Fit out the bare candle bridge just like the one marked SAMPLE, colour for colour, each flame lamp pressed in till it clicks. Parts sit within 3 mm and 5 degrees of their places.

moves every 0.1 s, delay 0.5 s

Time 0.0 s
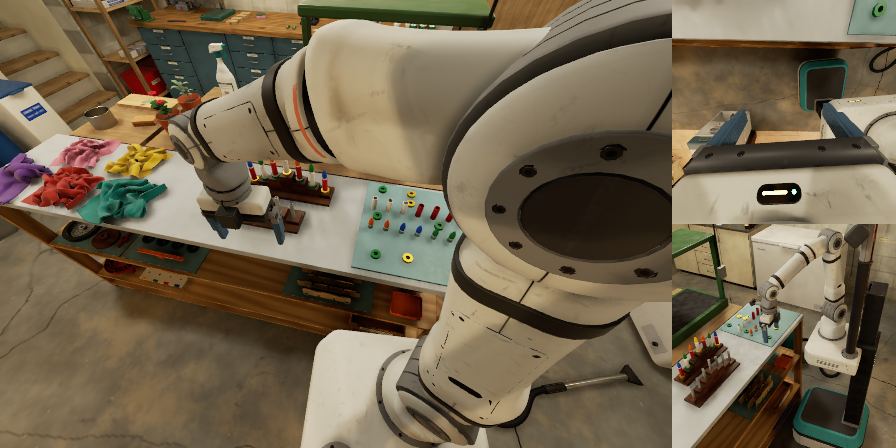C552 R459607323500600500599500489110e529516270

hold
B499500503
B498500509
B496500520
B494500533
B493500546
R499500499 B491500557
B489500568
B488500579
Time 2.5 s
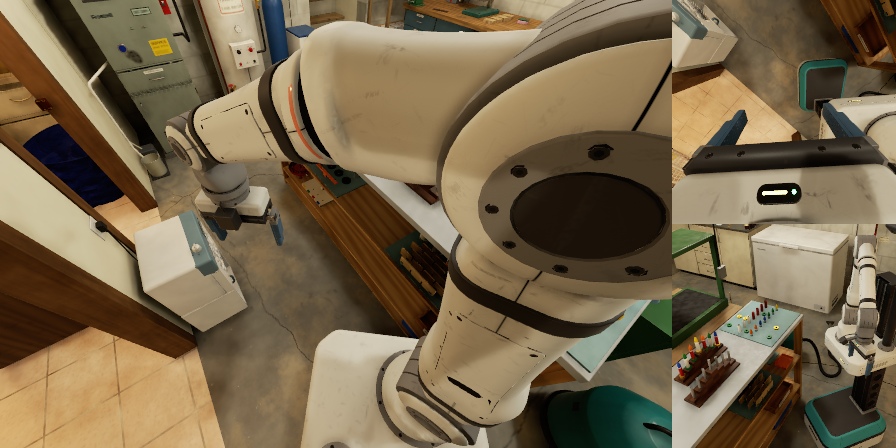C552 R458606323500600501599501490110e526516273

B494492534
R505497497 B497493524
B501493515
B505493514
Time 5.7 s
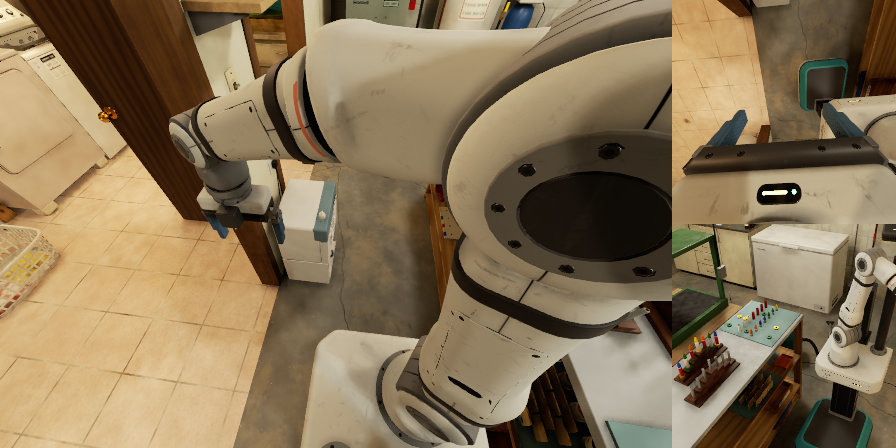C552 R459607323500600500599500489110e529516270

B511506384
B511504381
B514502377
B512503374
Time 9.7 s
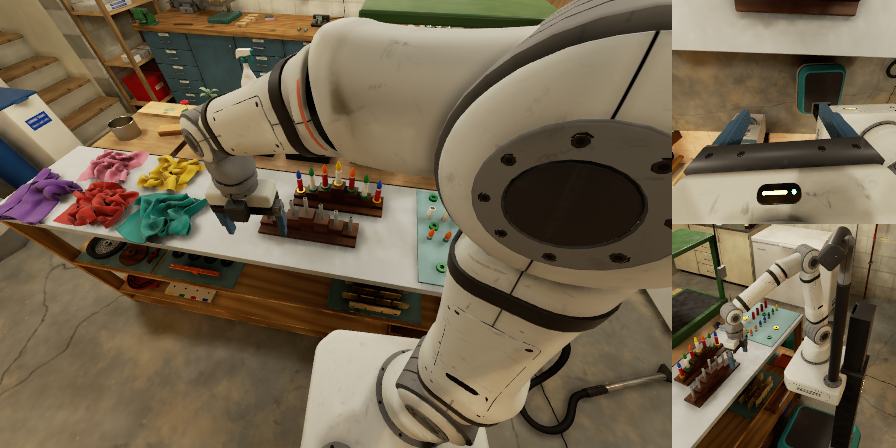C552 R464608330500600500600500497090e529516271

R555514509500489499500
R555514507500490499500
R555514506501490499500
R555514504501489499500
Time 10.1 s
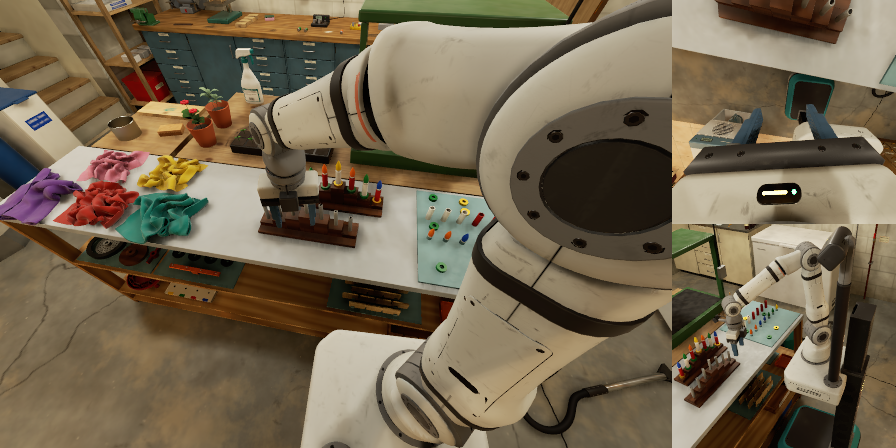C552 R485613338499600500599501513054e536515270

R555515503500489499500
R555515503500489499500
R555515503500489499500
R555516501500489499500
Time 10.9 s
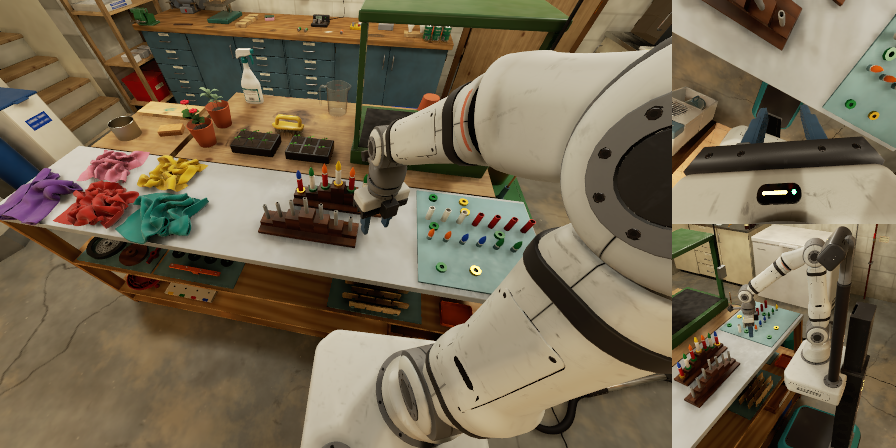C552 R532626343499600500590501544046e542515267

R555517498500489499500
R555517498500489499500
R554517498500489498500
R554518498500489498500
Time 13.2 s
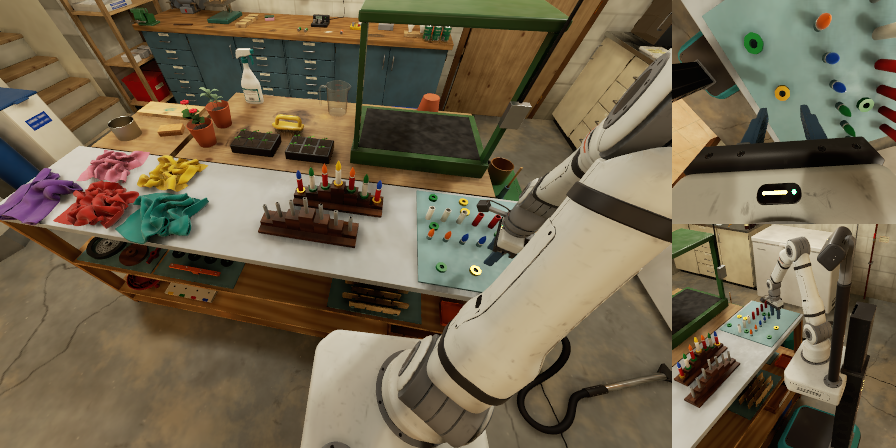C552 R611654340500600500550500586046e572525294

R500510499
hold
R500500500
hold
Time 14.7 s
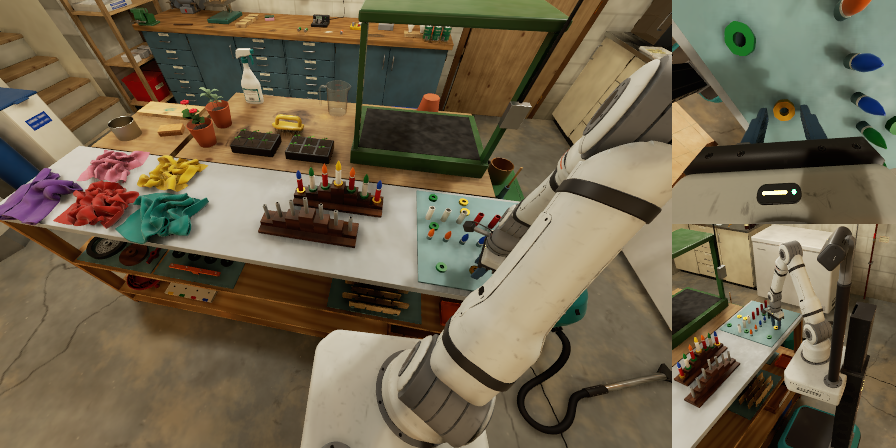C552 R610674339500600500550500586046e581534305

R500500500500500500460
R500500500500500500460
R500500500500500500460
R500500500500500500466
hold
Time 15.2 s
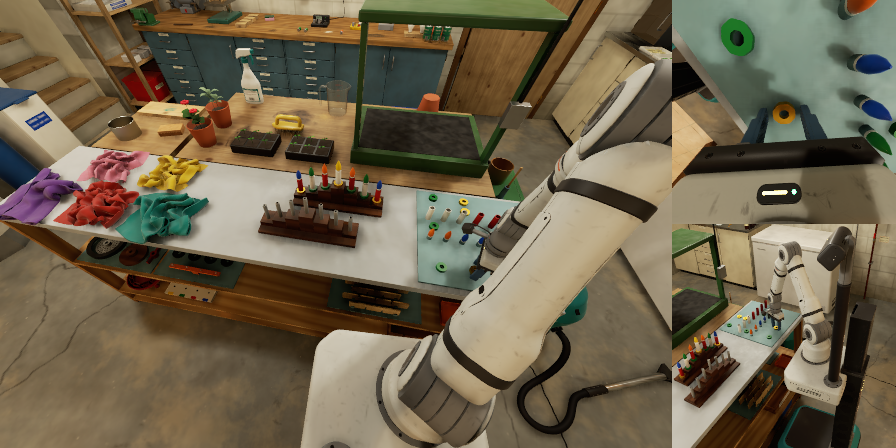C552 R610675339500600500550500587046e582534306

hold
hold
R495491501
R488482503
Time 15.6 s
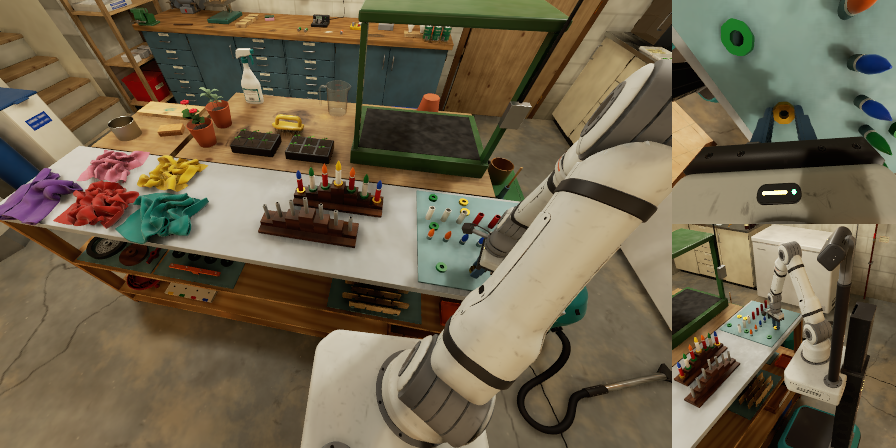C552 R610675339500600500550500587028e582534306

R473477507
R460477512500501500500
R452478515
R449479514
R449481514
R448482515
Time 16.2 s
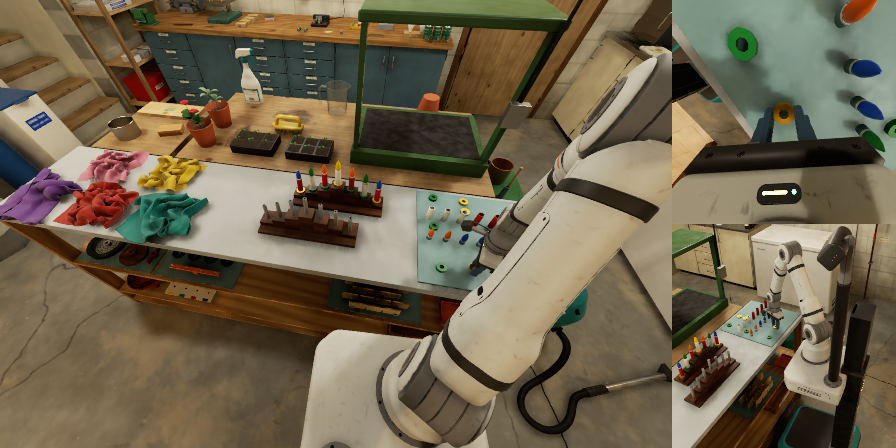C552 R606670340500600500550500587028e576530303

R448483515500501501500
R448483515
R448484515
R448484515
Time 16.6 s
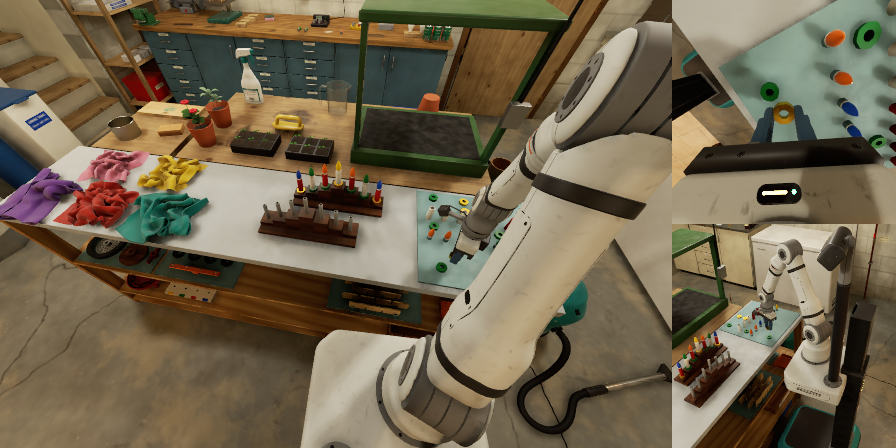C552 R586661346501600500550499586028e561524299

R447485516
R447485516
R447485516500501501500
R447486515
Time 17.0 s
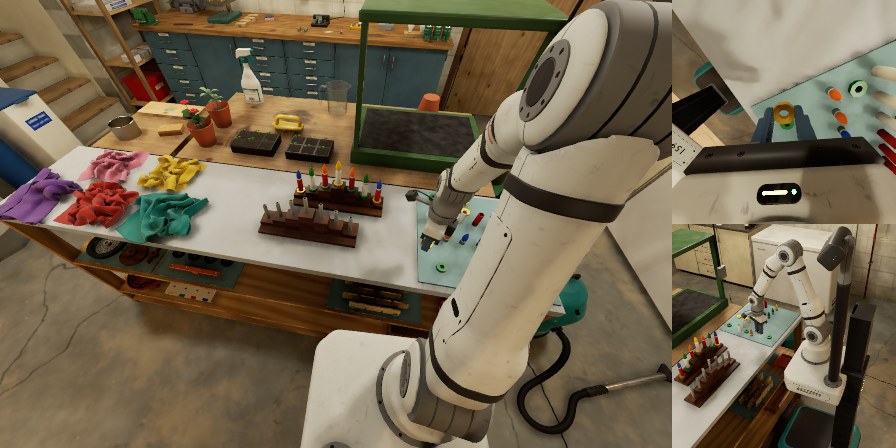C552 R564654353501600500551499586028e550522296

R447487515
R447487516
R447487517
R447488516499501501500
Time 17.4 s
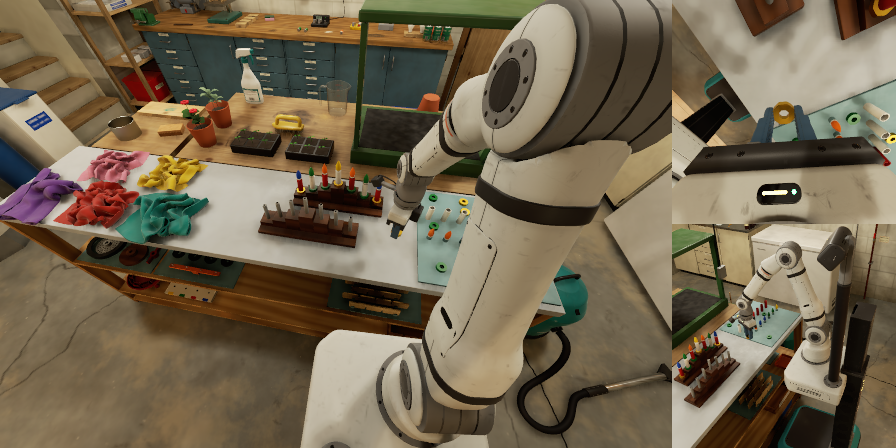C552 R541647359501600500551499586028e541521295

R447489516
R446489516
R446489516
R447490516
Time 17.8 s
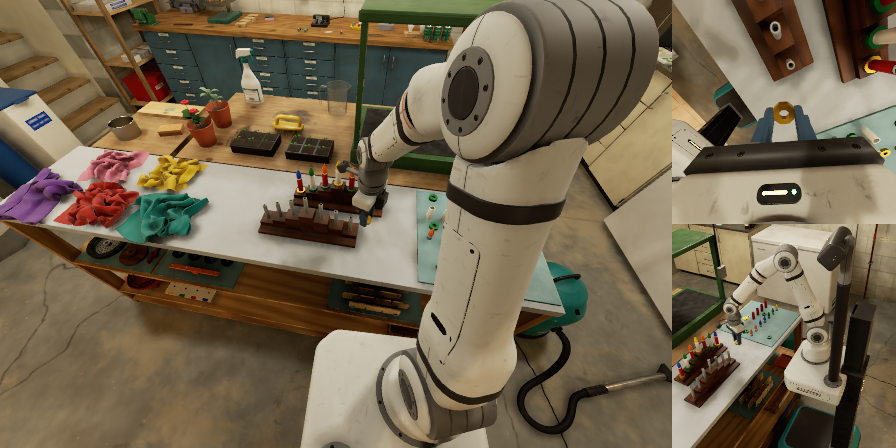C552 R519641365501600500552499585028e533522297

R447492516
R446494515501501501500
R446495515
R446496516
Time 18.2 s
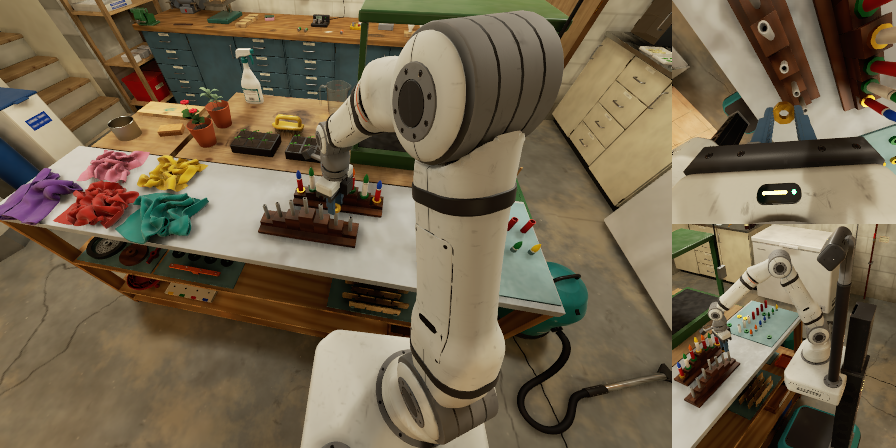C552 R496637372501600499553500585028e524526302

R446500516
R447505515
R452513513
R461519512500501500500
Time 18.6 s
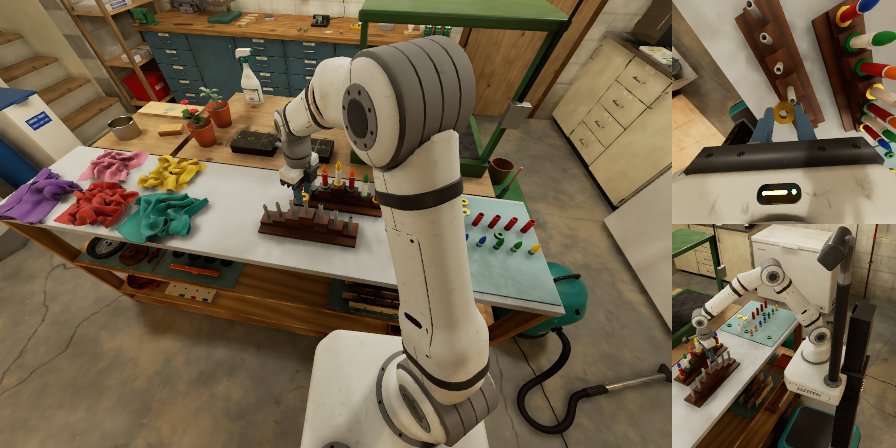C552 R473633379500600500554500584028e513533308

R476520508
R489517503
R497510500
hold
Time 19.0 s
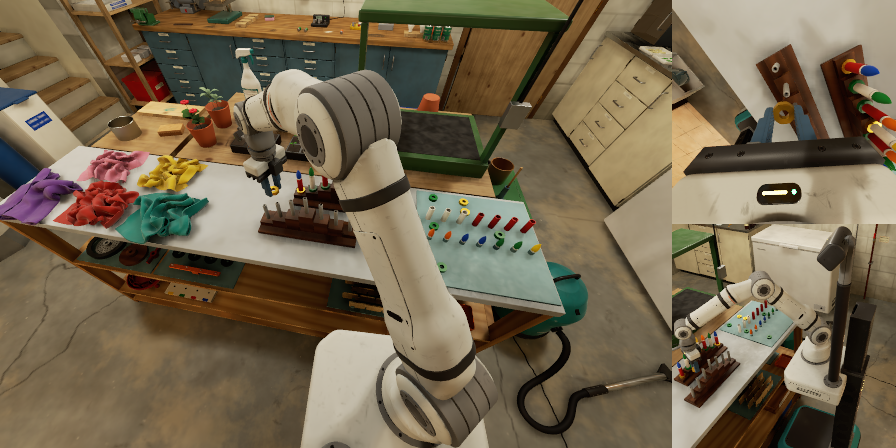C552 R450634385500600500554500584028e500544316

hold
hold
hold
hold
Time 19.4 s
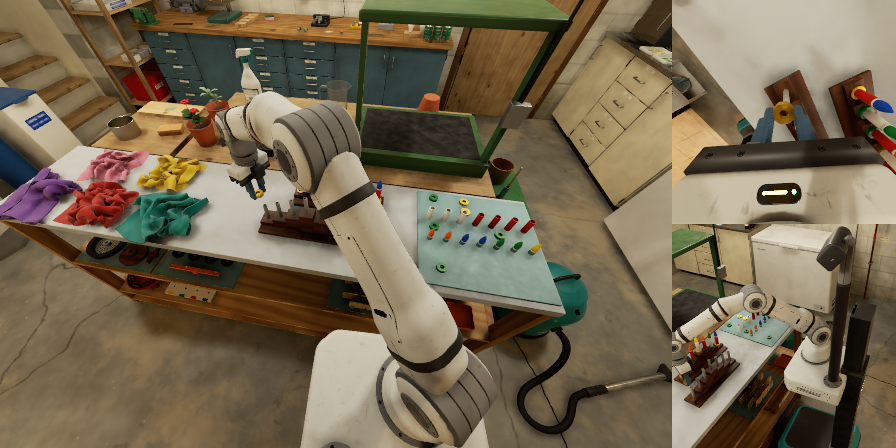C552 R441642388501600500554500584028e495551319

hold
R504507500
R506516500
R506521500
R504521500
R502517499
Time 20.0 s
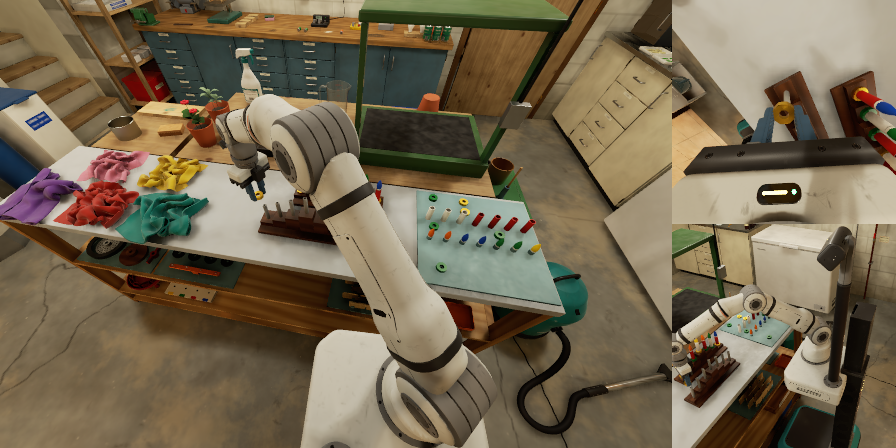C552 R441642388500600500554500584028e495551319

R501514500
R501518500
R500526500
R500530500
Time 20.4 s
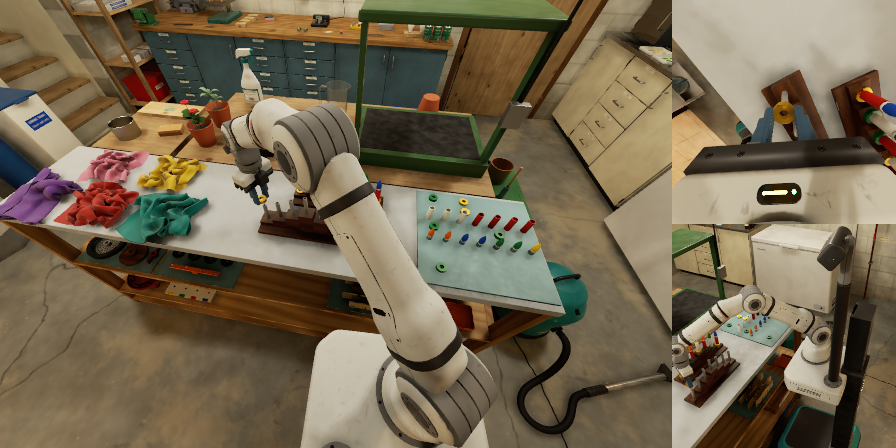C552 R443649388500600500554500584028e495553321

R500530500
R500522500
R500513500
hold
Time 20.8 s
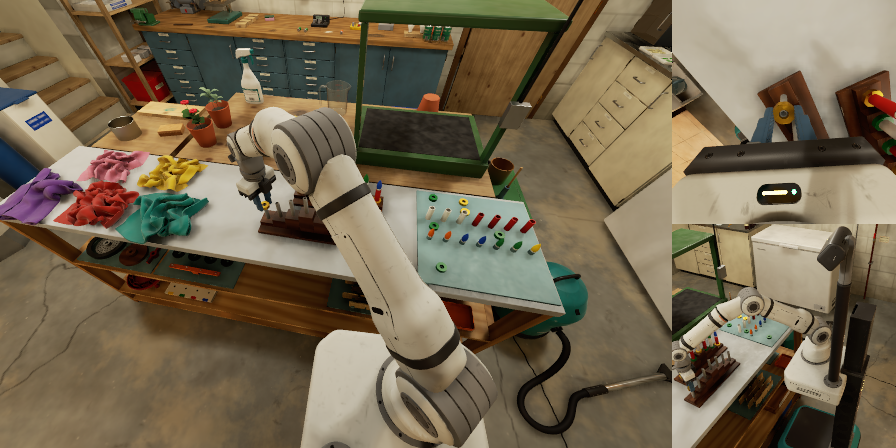C552 R443657388500600500554500584028e493556323

R501501499
hold
hold
R500500500500500500517
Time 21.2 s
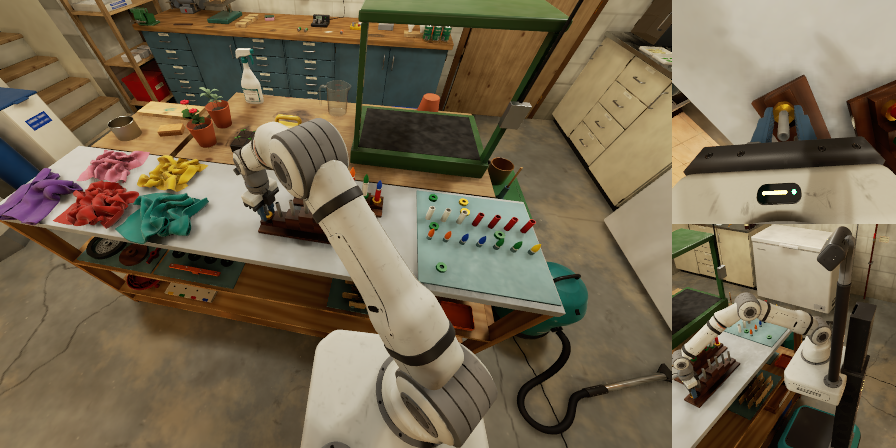C552 R443668388500600500554500584028e491560325

hold
hold
hold
hold
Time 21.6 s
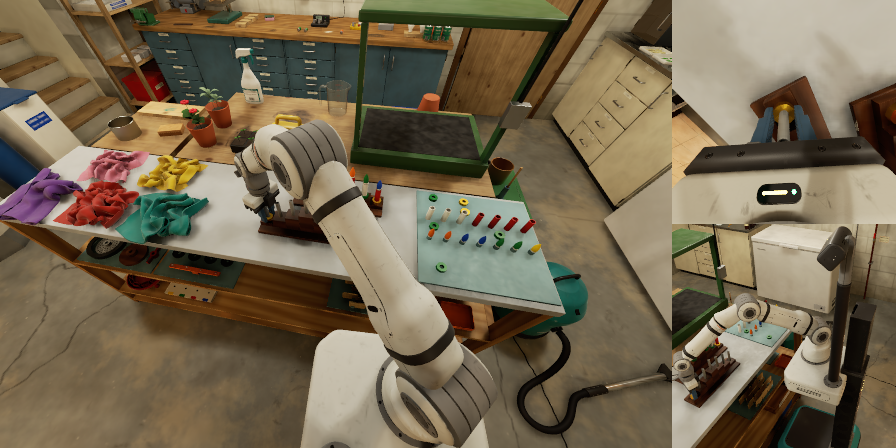C552 R443669388500600500554500584028e491560325

hold
R500489500
R500476500
R500461500
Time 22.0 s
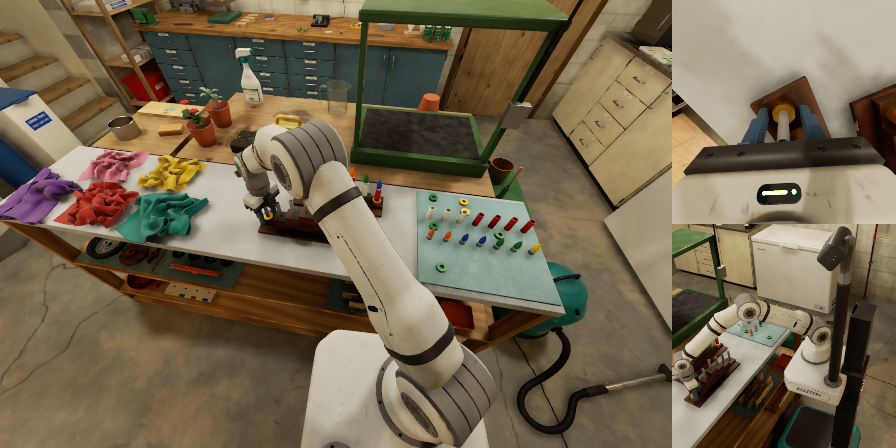C552 R443669388500600500554500584045e491560325

R502451499
R510448499500503500500
R521452499500506500500
R535462499499508500500
R545473499499509500500
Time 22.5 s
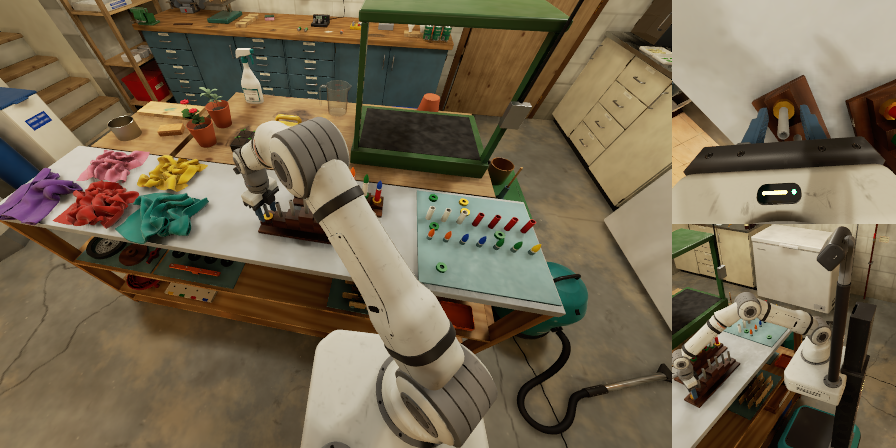C552 R443662388500600500554500584045e493556323

R552482498500509500500
R554488497500508500500
R555493497500508499500
R556496498500508499500
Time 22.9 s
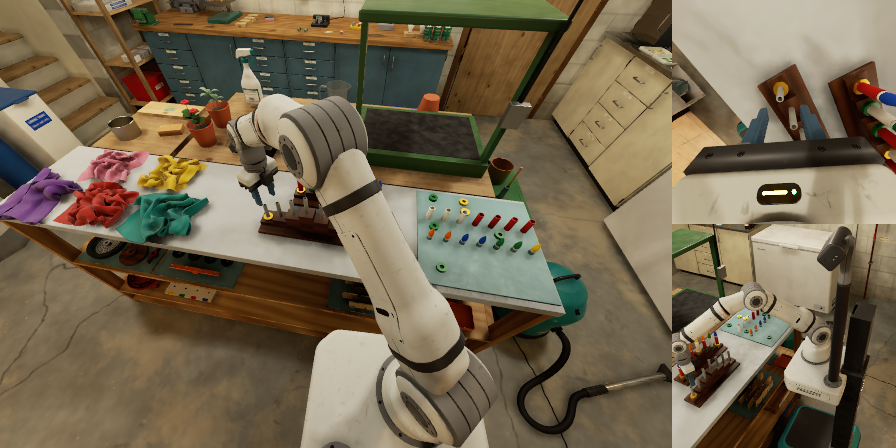C552 R450641388500600501559500581045e502545317

R556498498500509500500
R556500498500509500500
R556503498500508499500
R555504498499508499500
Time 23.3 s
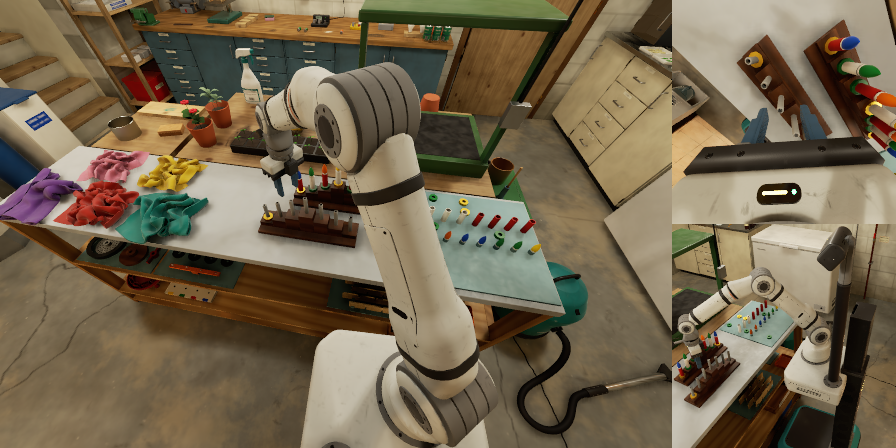C552 R472634387499600500569500572045e514535313

R555505498500509499500
R556506498500509499500
R555507498500508500500
R555509498500508500500
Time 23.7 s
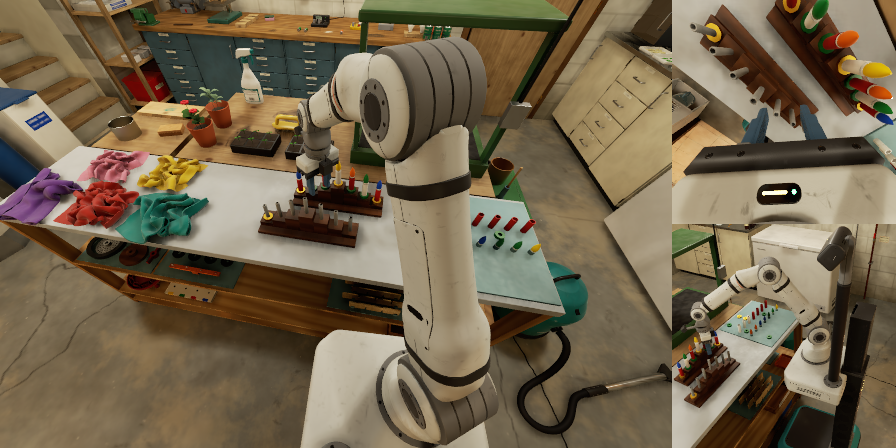C552 R496634386499600500578500563045e526530309

R555510498500509499500
R554511498500509499500
R554512498500508499500
R554513498500508500500
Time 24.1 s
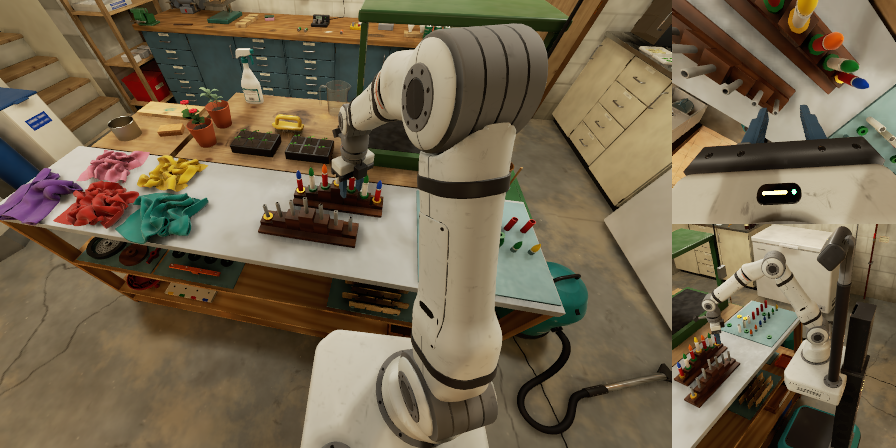C552 R520636385500600500585500553045e535527308

R554514498500508500500
R554516498500509499500
R553517498500509499500
R551519498500508499500
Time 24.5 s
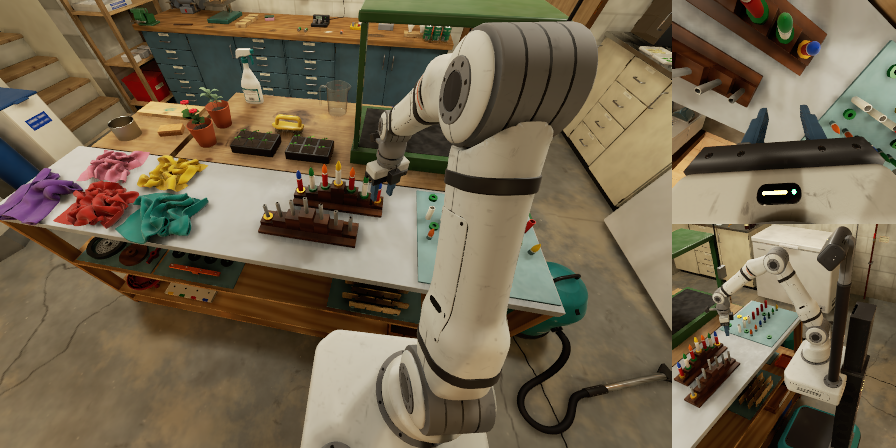C552 R543641384500600500591500541045e544528309

R548520498500508499500
R542521498500507500500
R530518499500505500500
R517513500500504499500
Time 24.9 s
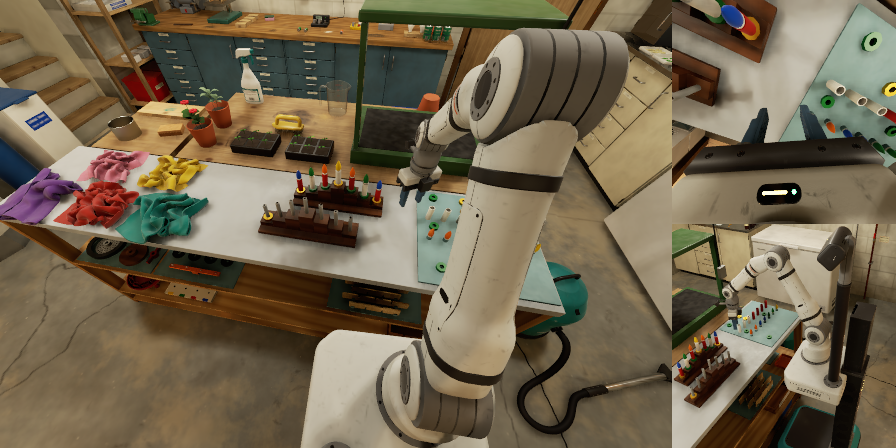C552 R566647383500600500596500529045e554531313

R507507500
hold
hold
hold
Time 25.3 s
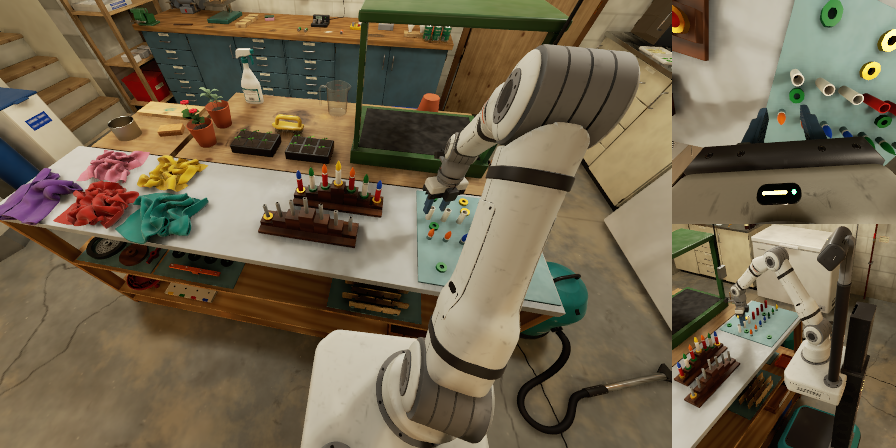C552 R585656383499600500598501519045e564536318

hold
hold
hold
R500507500
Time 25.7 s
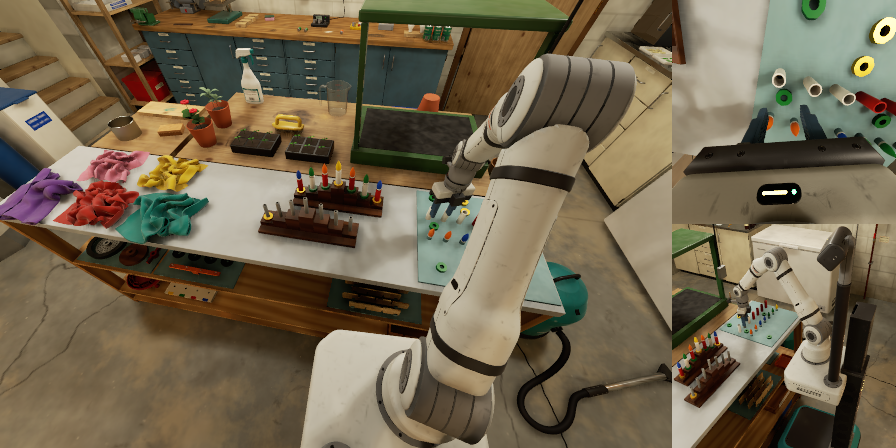C552 R589659383500600500599500516045e565537319

R500515500
R500523500
R500526500
R500522500
R500514500
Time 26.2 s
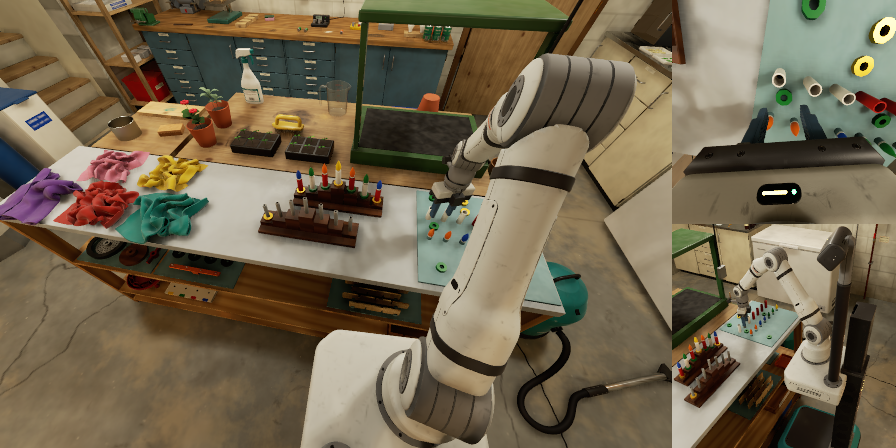C552 R589660383500600500599500516045e565537319

R500506500
hold
hold
hold
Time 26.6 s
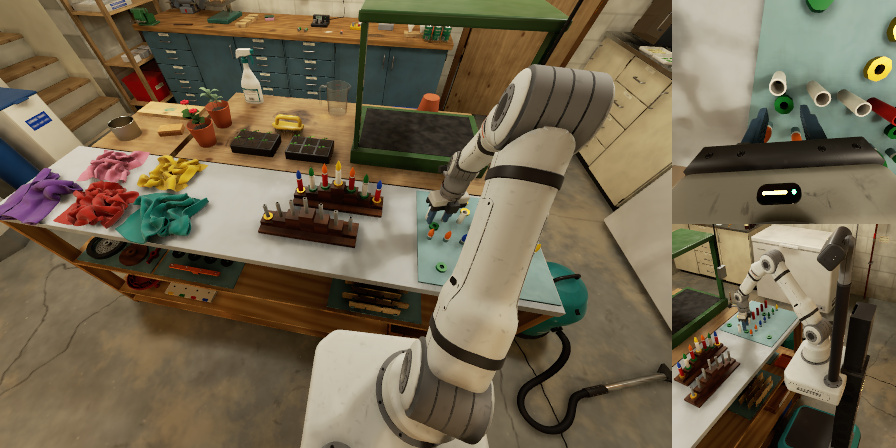C552 R588670383500600500599500516045e567542324

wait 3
R500504500
R500507499
R500509500
R500508500
hold
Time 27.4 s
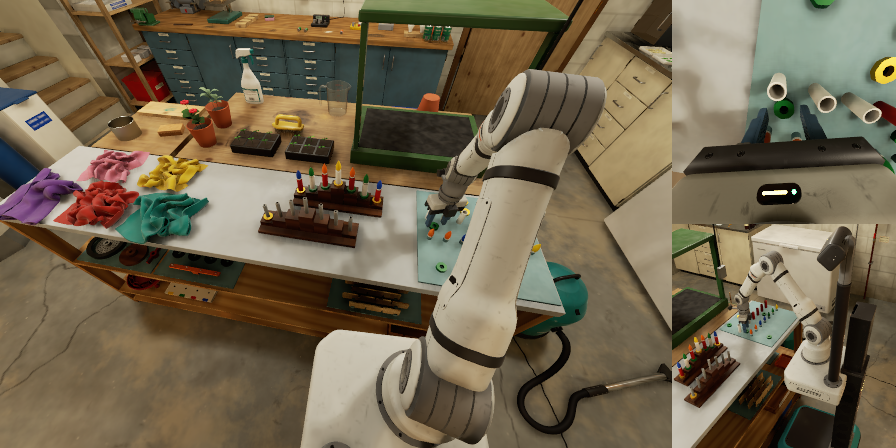C552 R588671383500600500599500516045e567543325

hold
R500500500500500500460
R500500500500500500460
R500500500500500500460
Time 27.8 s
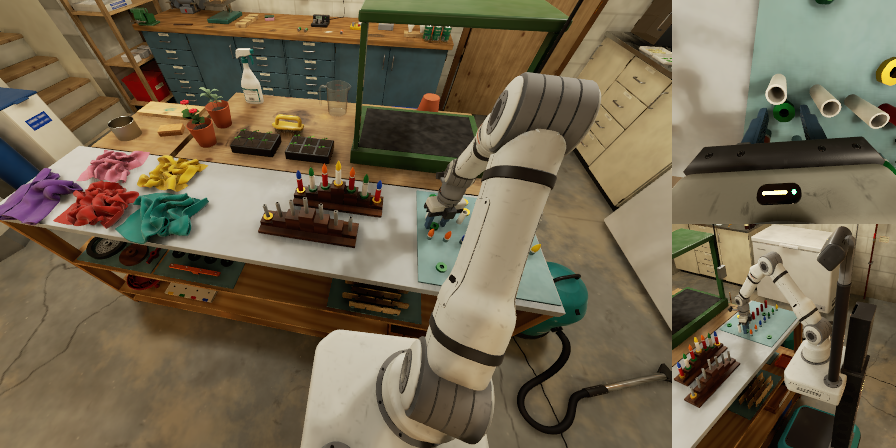C552 R588675383500600500599500516045e568545327

R500500499500500500460
R500500499500500500467
hold
hold
hold
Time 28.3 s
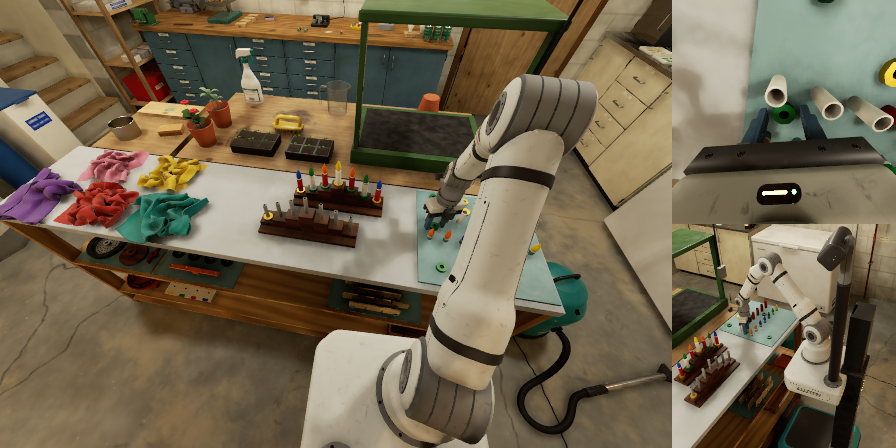C552 R588675383500600500599500516037e568545327

R500488500500499500500
R499475500500497500500
R493460500500495500500
R486452500500492500500
R476450501500491500500
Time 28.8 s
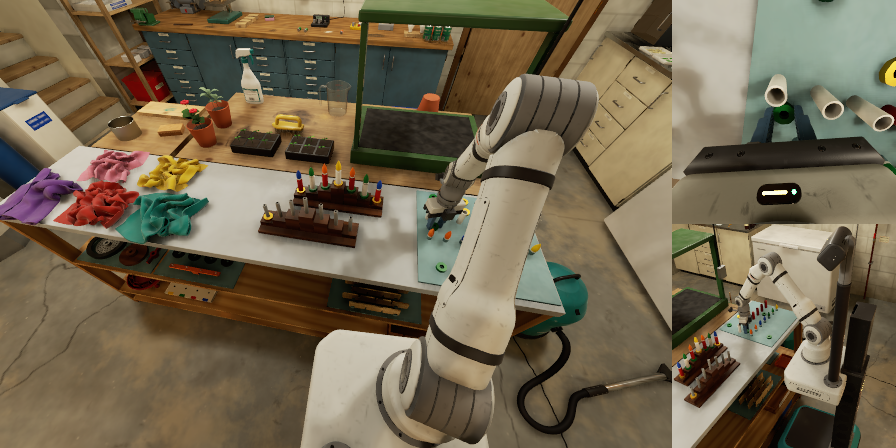C552 R588675383500600500599500516028e568545327

R468453500500491500500
R460460501500491501500
R454466501500491501500
R450473501499491500500
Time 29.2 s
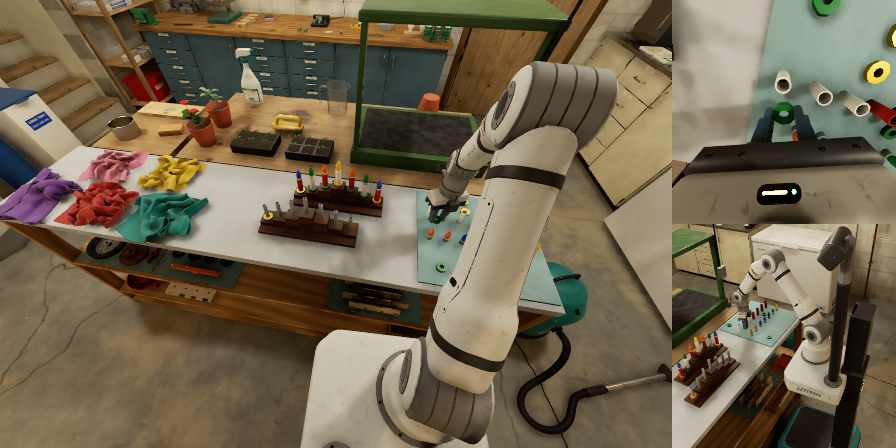C552 R586660383500600500597500524028e563537319

R447478501499491500500
R445483501500491501500
R444485501500492501500
R443489501500492501500
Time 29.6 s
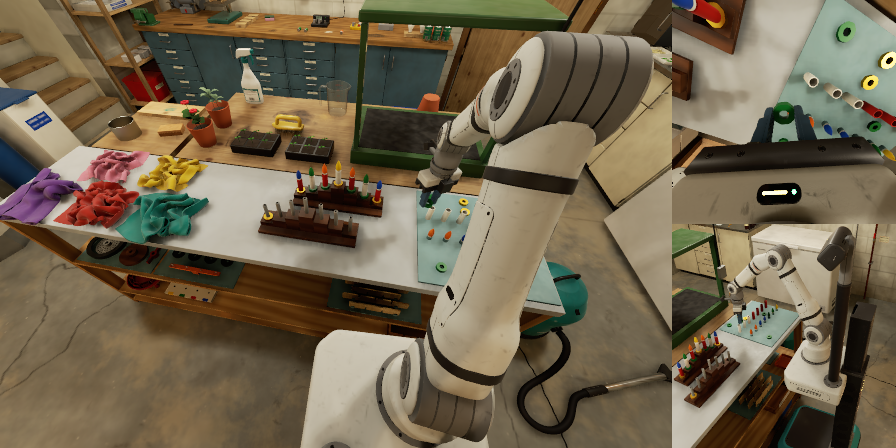C552 R569642383500600501593500536028e554529309

R443491502500491501500
R443493502500491500500
R443494502500491500500
R442497501500491501500
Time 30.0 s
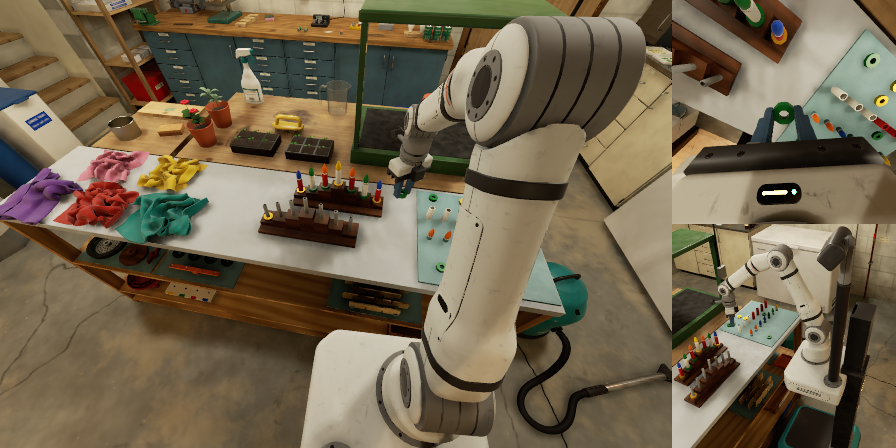C552 R546634383500600500588500548028e544525305

R442498501500491501500
R443499501500491501500
R442500502500491501500
R442502502500491500500
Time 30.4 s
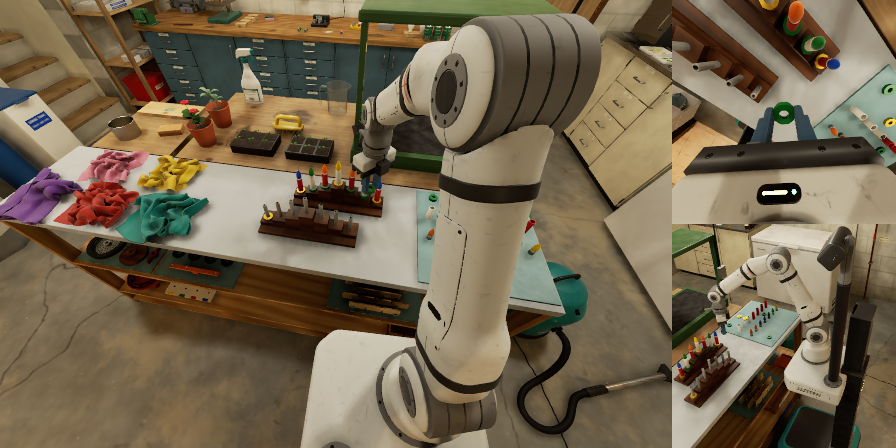C552 R521631384501600500580499559028e535526305

R442503502500491500500
R443503501500491501500
R444504501500492501500
R446506501500492501500
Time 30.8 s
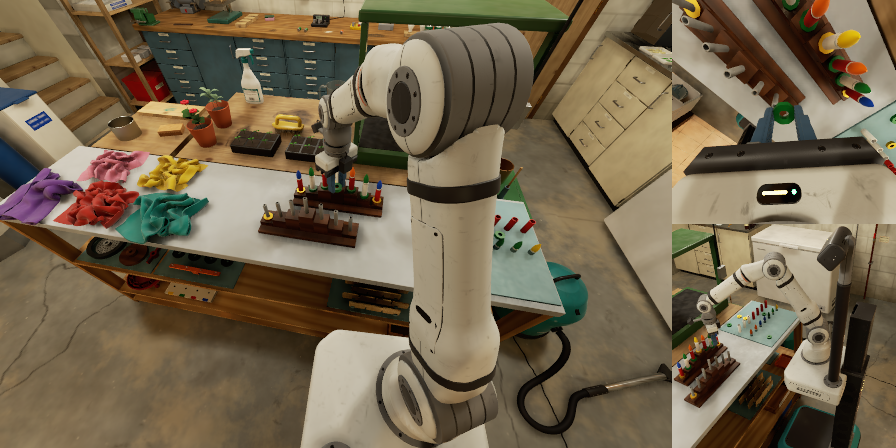C552 R497631385500600500572500570028e525529307

R450508501500492501500
R464508501500494500500
R479507501500496500500
R491504501
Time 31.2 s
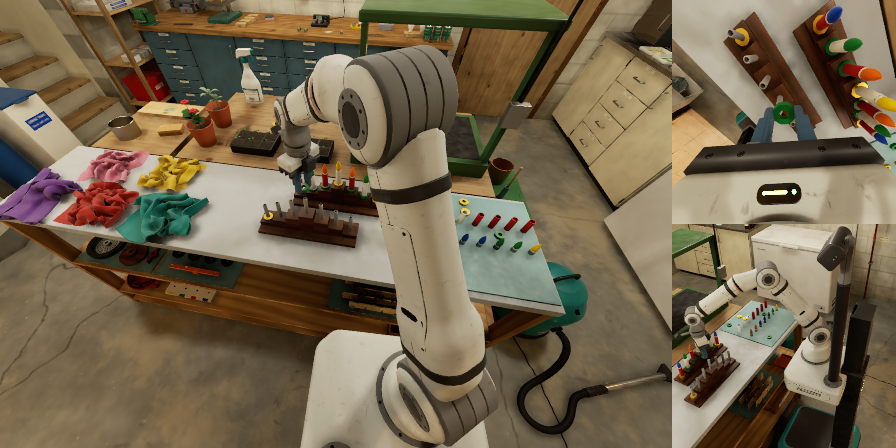C552 R472632385500600500562500578028e513535311

hold
hold
R500499499
hold
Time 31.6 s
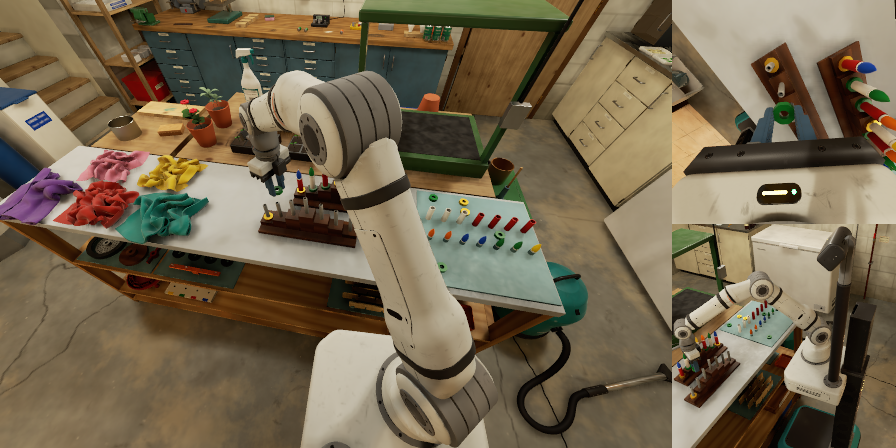C552 R456635386501600500555500584028e505541315

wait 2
R500509500
R500519500
R500525500
R500524500
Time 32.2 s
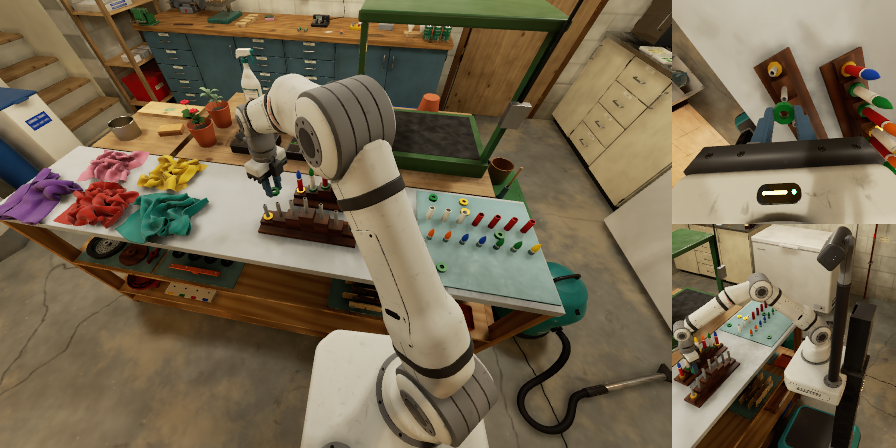C552 R455636386500600500554500584028e504541315

R500519500
R500514500
R500518500
R500525500
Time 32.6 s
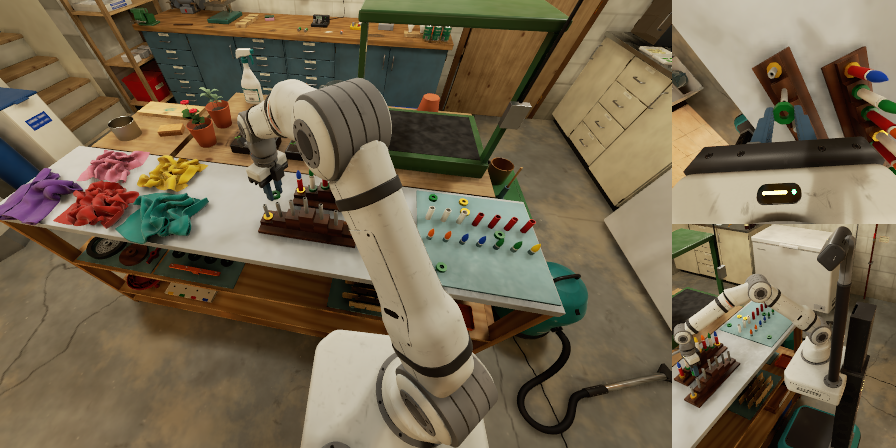C552 R455642386500600500554500584028e503543317

R500530500
R500530500
R500522500
R500514499
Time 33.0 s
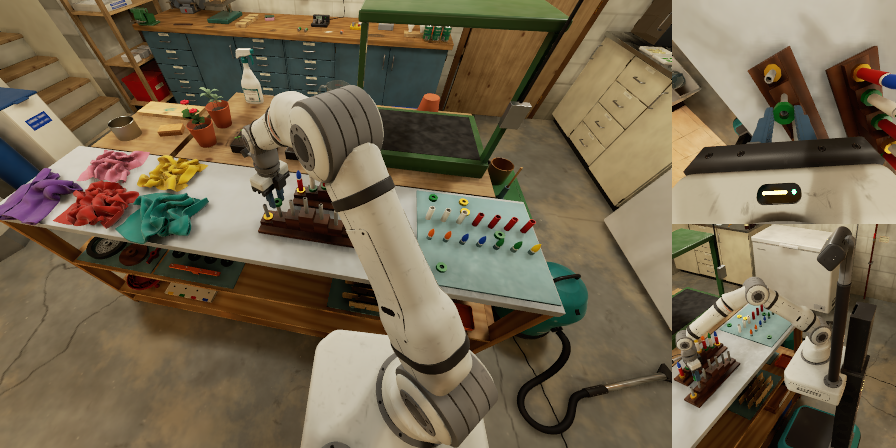C552 R455650386500600500554500584028e501546319

R500506499
hold
R500500500
hold
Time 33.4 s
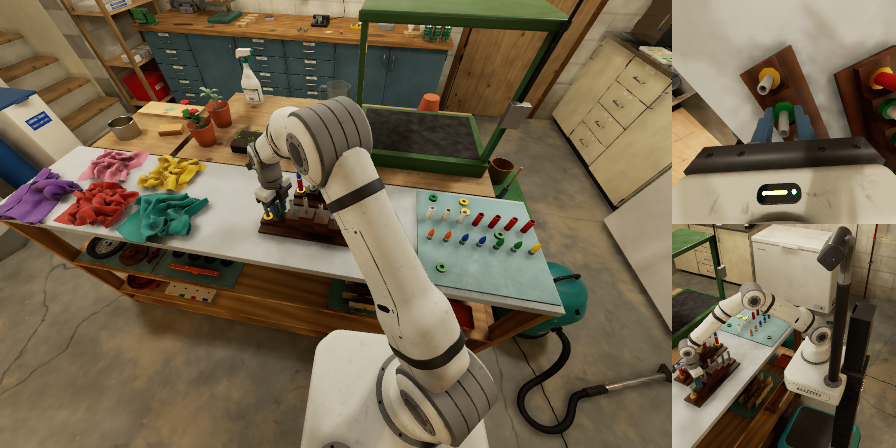C552 R455662386500600499554500584028e499551322

R500500500500500500517
hold
hold
hold
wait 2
